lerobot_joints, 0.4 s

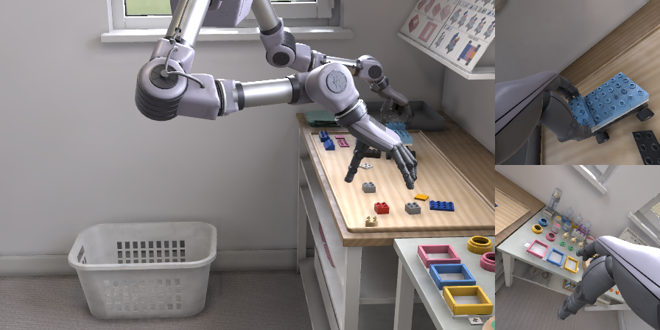R joints -24 51 126 27 -58 32, 397 -406 254, 0 0 -100, 100 0 0, 96, tips 15 -12 123, 26 105 124, 5 106 125, -16 106 122, -40 102 103. L joints 11 30 66 32 -44 -3, 509 536 96, -1 -1 -100, -99 -17 1, 57, tips 15 -9 125, 24 -81 125, 5 -82 125, -12 -42 56, -28 -40 51. Torso joints 736. Base. Camera 307 -1675 732, -13 93 -34, 99 13 -1
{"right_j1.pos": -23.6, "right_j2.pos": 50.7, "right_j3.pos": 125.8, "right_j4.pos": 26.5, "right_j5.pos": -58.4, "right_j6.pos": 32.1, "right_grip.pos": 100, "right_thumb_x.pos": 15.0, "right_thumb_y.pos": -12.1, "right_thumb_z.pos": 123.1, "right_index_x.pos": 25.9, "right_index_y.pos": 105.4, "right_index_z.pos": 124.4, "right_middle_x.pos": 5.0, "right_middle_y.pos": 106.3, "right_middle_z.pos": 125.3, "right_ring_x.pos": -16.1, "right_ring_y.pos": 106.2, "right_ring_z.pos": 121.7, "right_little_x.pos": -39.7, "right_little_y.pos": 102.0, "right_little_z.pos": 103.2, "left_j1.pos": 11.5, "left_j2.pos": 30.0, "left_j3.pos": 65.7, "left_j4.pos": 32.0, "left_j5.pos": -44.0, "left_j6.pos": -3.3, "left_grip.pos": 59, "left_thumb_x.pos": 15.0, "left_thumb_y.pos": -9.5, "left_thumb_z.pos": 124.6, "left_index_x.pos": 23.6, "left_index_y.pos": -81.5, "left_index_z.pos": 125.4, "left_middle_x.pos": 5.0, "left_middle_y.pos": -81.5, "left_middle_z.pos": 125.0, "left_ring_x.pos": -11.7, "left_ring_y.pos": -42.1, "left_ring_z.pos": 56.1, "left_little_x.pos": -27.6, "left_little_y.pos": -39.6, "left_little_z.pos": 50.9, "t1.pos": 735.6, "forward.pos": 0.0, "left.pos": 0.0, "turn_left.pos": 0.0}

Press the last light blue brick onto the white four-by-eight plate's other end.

{"right_j1.pos": -23.6, "right_j2.pos": 50.7, "right_j3.pos": 125.8, "right_j4.pos": 26.6, "right_j5.pos": -58.4, "right_j6.pos": 32.1, "right_grip.pos": 100, "right_thumb_x.pos": 15.0, "right_thumb_y.pos": -12.0, "right_thumb_z.pos": 123.1, "right_index_x.pos": 25.9, "right_index_y.pos": 105.4, "right_index_z.pos": 124.4, "right_middle_x.pos": 5.0, "right_middle_y.pos": 106.3, "right_middle_z.pos": 125.3, "right_ring_x.pos": -16.1, "right_ring_y.pos": 106.2, "right_ring_z.pos": 121.8, "right_little_x.pos": -39.7, "right_little_y.pos": 102.0, "right_little_z.pos": 103.2, "left_j1.pos": 12.0, "left_j2.pos": 29.1, "left_j3.pos": 63.7, "left_j4.pos": 31.7, "left_j5.pos": -42.7, "left_j6.pos": -4.2, "left_grip.pos": 44, "left_thumb_x.pos": 19.7, "left_thumb_y.pos": -53.6, "left_thumb_z.pos": 112.5, "left_index_x.pos": 21.6, "left_index_y.pos": -58.6, "left_index_z.pos": 121.4, "left_middle_x.pos": 5.0, "left_middle_y.pos": -58.9, "left_middle_z.pos": 118.9, "left_ring_x.pos": -11.5, "left_ring_y.pos": -41.8, "left_ring_z.pos": 56.6, "left_little_x.pos": -27.3, "left_little_y.pos": -39.3, "left_little_z.pos": 51.3, "t1.pos": 735.7, "forward.pos": 0.0, "left.pos": -0.3, "turn_left.pos": 0.0}
